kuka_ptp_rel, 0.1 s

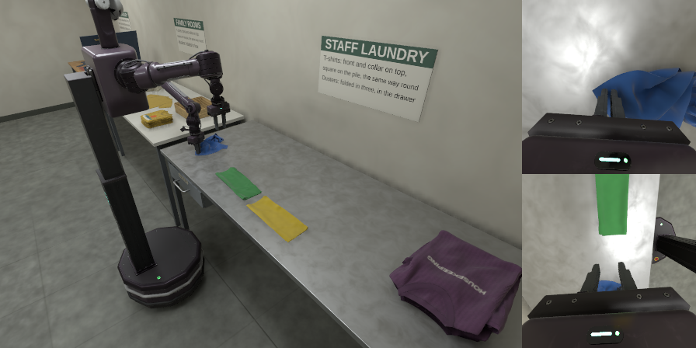R joints 101 40 -114 107 -72 3 65, 451 -171 1066, 0 0 -100, -100 0 0, 34. L joints 62 22 -111 77 -54 -18 81, 413 101 815, 0 0 -100, 89 46 0, 5. Torso joints 901. Base. Camera -225 -1499 1693, 48 69 -54, 81 -59 -4

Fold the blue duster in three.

L: PTP_REL {A1 -0.08, A2 -0.18, A3 0.00, A4 -0.37, A5 0.08, A6 0.11, A7 -0.15}
L: GRIP(7.6)
